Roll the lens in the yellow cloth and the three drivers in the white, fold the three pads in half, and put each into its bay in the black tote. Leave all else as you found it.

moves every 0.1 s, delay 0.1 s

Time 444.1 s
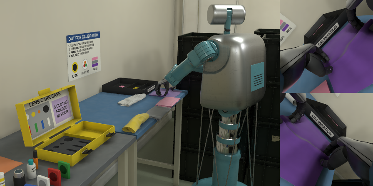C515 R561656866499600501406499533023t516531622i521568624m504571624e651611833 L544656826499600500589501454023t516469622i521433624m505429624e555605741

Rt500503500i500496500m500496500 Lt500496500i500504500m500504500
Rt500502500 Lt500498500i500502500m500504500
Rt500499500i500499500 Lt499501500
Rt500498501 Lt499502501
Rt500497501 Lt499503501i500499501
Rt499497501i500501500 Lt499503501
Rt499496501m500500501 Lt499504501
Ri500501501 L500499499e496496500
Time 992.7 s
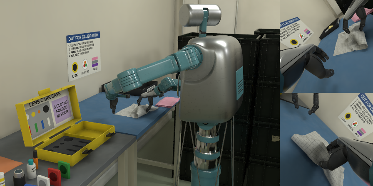C515 R509653730480598508410479538033t515525624i521572625m504573625e589622771 L464643695496597525515526405040t514480624i521426625m504425625e491578597

R498500501497500492500
R498499501497500491500t500504499
R497500501496500491500
R497500501496500491500i500497499e489494501
R497500501497500491500i500497500
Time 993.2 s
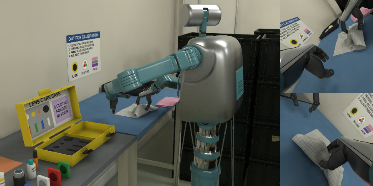C515 R508652730494600502408493539030t515527624i521571625m504571625e585621770 L464643695496597525515526405040t514480624i521426625m504425625e491578597

R497500502497500492500
R497500502496500492500
R497500501496500492500t501502500i500498500m500499500
R497500501497500492500
R496499502497500492500t500502500m500498500
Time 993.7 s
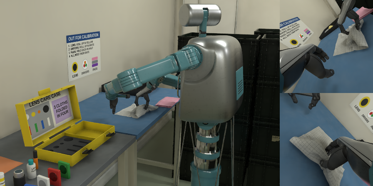C515 R507652731509599496409510539026t515529623i521569625m504570624e579618770 L464643695496597525515526405040t514480624i521426625m504425625e491578597

R496499502496500492500
R497500501496500491500t500500501
R497500501496500491500t500499501m500500501
R496500501496500492500t500498501
R496500502497500491500t500499500m500499500e487490502
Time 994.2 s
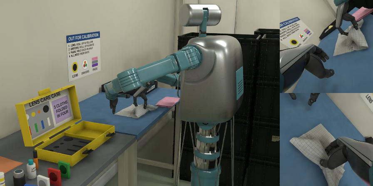C515 R506652731525596489411527538024t515529624i521568625m504569625e574616768 L464643695496597525515526405040t514480624i521426625m504425625e491578597

R496500501496500491500e484485506
R496500501496500491500e485485506
R496500502496500491500m500499500e486485504
R496500502496500491500e487486502
R496501502496500491500e488488500
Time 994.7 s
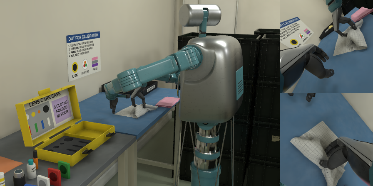C515 R504652732541590483418544535025t515528624i521568625m504568625e566609770 L464643695496597525515526405040t514480624i521426625m504425625e491578597

R497501502497500492500e488488500
R497501502497500492500e487486501
R496501502496500491500e487485500
R495501502496500491500e487488495
R495500502496500492500t500499500
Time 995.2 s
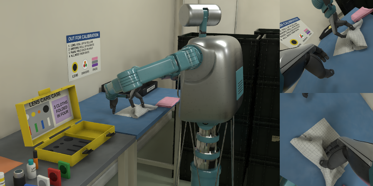C515 R503652733555580477426560531025t515528624i521568625m504567625e559602770 L464643695496597525515526405040t514480624i521426625m504425625e491578597

R496500501497500493500
R497501501498500495500
R498501501498500496500t500497500i501502500m500502500
hold
hold
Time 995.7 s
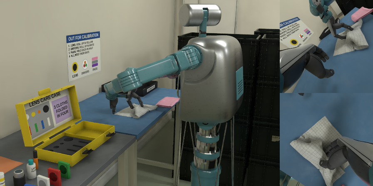C515 R501652733564571473434570528027t515526624i521568625m504568625e555599766 L464643695496597525515526405040t514480624i521426625m504425625e491578597

hold
hold
hold
hold
hold
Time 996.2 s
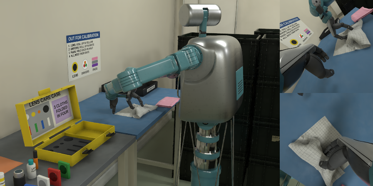C515 R501652733565571472434570528031t515524624i521569625m504569625e555599766 L464643695496597525515526405040t514480624i521426625m504425625e491578597

hold
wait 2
R499500500501500501500
R499500501501500502500t500499500i500501500m500501500
R499499501501500503500
R498499502501500504500
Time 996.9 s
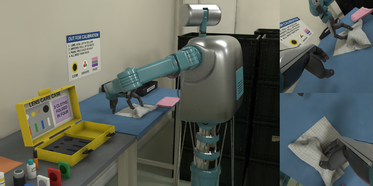C515 R501652733563572473433569528031t515524624i521570625m504569625e555599766 L464643695496597525515526405040t514480624i521426625m504425625e491578597

R498500502502500504500
R498500502502500504500t500499500m500501500
R498499502502500505500
R498499502502500505500
R498500502502500505500
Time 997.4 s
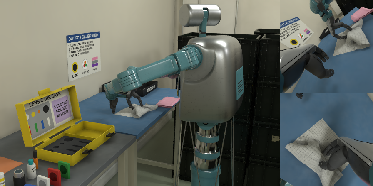C515 R500652734557578476428562530033t515523624i522570625m504571625e557600768 L464643695496597525515526405040t514480624i521426625m504425625e491578597

R498500502502500505500i500501500
R498500502502500505500
R498500503502500506500
R497500503503500506500
R497500503503500506500m500501500
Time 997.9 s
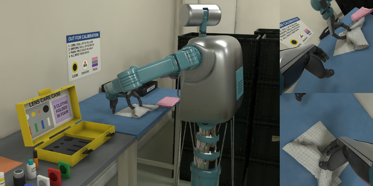C515 R498652736549584479422554533034t515522624i522571625m504571625e559601771 L464643695496597525515526405040t514480624i521426625m504425625e491578597

R498501502502500505500
R499501502502500505500
R499500502502500505500
R500500502502500504500t500499500i500501500m500501500
R500499501501500503500
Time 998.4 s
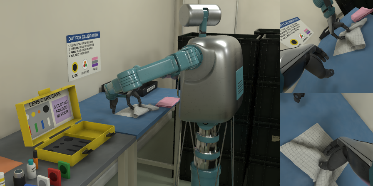C515 R497652737540590483417544535035t515522624i522571625m504572625e562602773 L464643695496597525515526405040t514480624i521426625m504425625e491578597

R500497502501500502500t500498500i500502500m500502500
R501495502501500502500
R501493502501500502500t500498500i500503500m500502500
R501493501501500502500
R501493501501500502500t500498500m500502500
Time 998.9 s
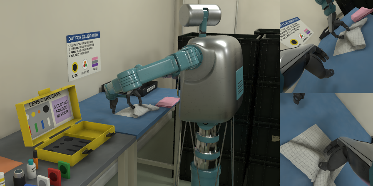C515 R497650738536592485415539536039t515520624i522574625m504574625e563602775 L464643695496597525515526405040t514480624i521426625m504425625e491578597

R502493502501500504500
R503493503502500505500t500498500i499502500m500502500
R505494503503500507500
R507494503504500509500t500498500i500502500m500502500
R508494503504500510500e513501513
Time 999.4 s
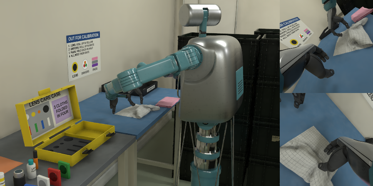C515 R498647739528595488412531537044t515518624i521577625m504577625e566602778 L464643695496597525515526405040t514480624i521426625m504425625e491578597

R509494503504500510500t500498500i500501500
R509495504504500510500i500501500
R509496504504500510500t500498500i500501500m500501500
R509496504504500510500i500501500
R508496503504500509500i500501500
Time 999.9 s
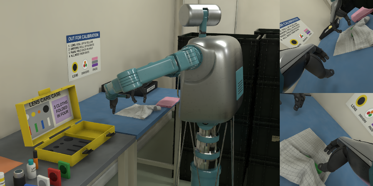C515 R502644742509599496408510539048t515515624i521578625m504578625e574604784 L464643695496597525515526405040t514480624i521426625m504425625e491578596

R506497502504500507500
R504498501502500505500
R503499501501500503500
R501500501
hold
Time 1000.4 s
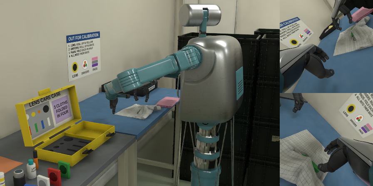C515 R505642743497600501408497539050t515515624i521579625m504579625e579605786 L464643695496597525515526405040t514480624i521426625m504425625e491578596

hold
R502499502500499500500i500501500m500501500
R505499505500497500500t501498500i500502500m500502500
R508499507500496500500
R510499508500496501500t500498500i500502500
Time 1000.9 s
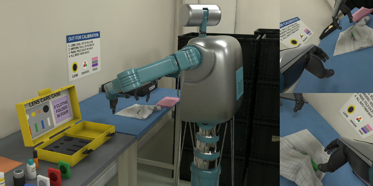C515 R506642745497600501407497536052t515514624i521580625m504580625e580604788 L464643695496597525515526405040t514480624i521426625m504425625e491578596

R510498508500495501500
R511498509501494501500t500498500i500502500m500502500
R512499509501493501500
R513499509500493501500t500498500i500502500m500502500
R512499509500493501500e519489514
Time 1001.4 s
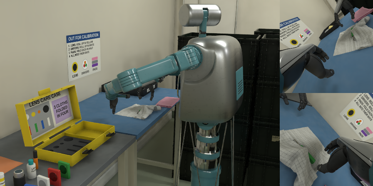C515 R512641749494600502404494526056t515511624i521582625m504582625e588602794 L464643695496597526515526405040t514480624i521426625m504425625e491578596

R512499509500493501500t500498500i500502500m500502500e519488513
R512499509500493502500e519490511
R512500509500494502500t500498500i500502500m500502500e520491511
R511500508500494502500
R511500507500493502500t500498500i500502500m501502500
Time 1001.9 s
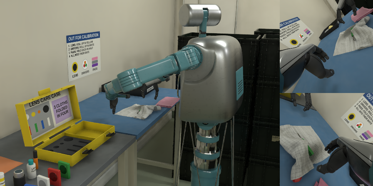C515 R518641754491600501401491514061t515509624i521585625m504585625e599597801 L464643695496597525515526405040t514480624i521426625m504425625e491578597

R512500507500492502500
R513500508500492503500t500498500i500502500m500502500
R513501508500492503500t500498500
R512501507500492503500t500498500i500502500m500502500
R512501506500492503500
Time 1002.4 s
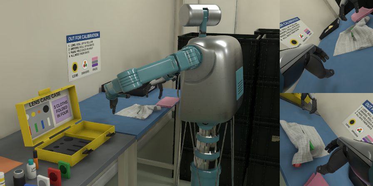C515 R525641758486599500401486499065t515507624i521587625m504587625e611591805 L464643695496597526515526405040t514480624i521426625m504425625e491578596

R512501506500493503500t500498500m500502500
R510501506500494503500
R508500505499494503500i500501500
R507500504499495502500
R505501503500497501500
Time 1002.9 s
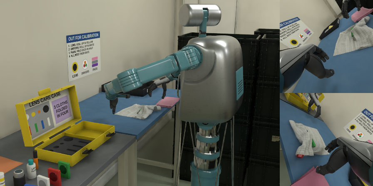C515 R530641761480598497403480487069t515505624i521589625m504589625e621584807 L464643695496597525515526405040t514480624i521426625m504425625e491578596

R502501502500498501500
R501500501
hold
hold
R500500499500498501500t500501500i500499500m500499500
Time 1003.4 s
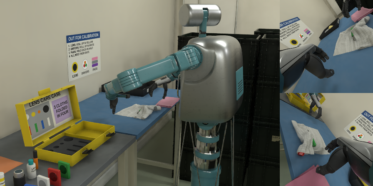C515 R531641761479598497403479485069t515505624i521589625m504589625e623583807 L464643695496597525515526405040t514480624i521426625m504425625e491578596

R500501497499496503500t500502500i500497500m500498500
R500502496499494504500t500505500i500496500
R500502496499493505500t500502500m500498500
R500503496499493505500t500503500i500497500
R500503496498493505500t500508500i500494500m500497500
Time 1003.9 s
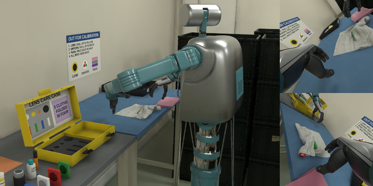C515 R531642759473596493407473476063t515508624i521585625m504587625e624582807 L464643695496597525515526405040t514480624i521426625m504425625e491578596

R500503495498492506500t500503500i500498500m500496500
R500503495498491506500t500505500i500496500m500497500
R500503495498491506500t500501500i500499500
R500504495497491506500t500502500i500498500
R500504495497491506500t500509499i500494500m500497500
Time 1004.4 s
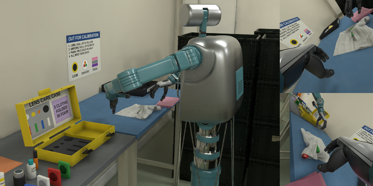C515 R530643756465592485415462463053t515514624i521580625m504583625e625582807 L464643695496597525515526405040t514480624i521426625m504425625e491578596

R499504495497492506500t500503500i500496500m500495500
R499504495497492505500m500495500
R500505496497492505500t500500501i500499500m500495500
R499504496497493505500t500502500i500498500m500499500
R499505496497494504500t501508499i500495500m500499500
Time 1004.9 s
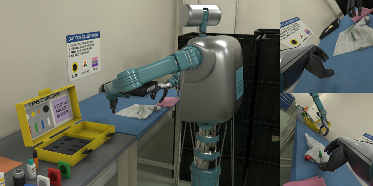C515 R530645753459587474426451453044t515518625i521576625m504577625e623582807 L464643695496597525515526405040t514480624i521426625m504425625e491578596

R499504497497494503500t500501500i499500500
R500504497498495503500t500504500i500498500m500497500
R500505497498496503500t499498500i500501500m500497500
R499506497498496502500t500499500i500499500
R498506498498497502500m500498500
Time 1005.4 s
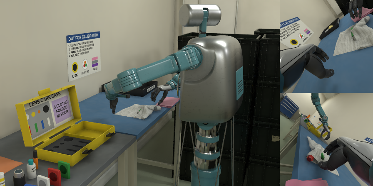C515 R529648751456583466434444449037t515522624i521573625m504574625e619583808 L464643695496597525515526405040t514480624i521426625m504425625e491578596

R498506499498497502500
R499507498498497502500t500503500i500498500
R499506499498498502500t500499500i500501500
R499506499498498502500t499500500i501500500
R498505499499498502500t500499500
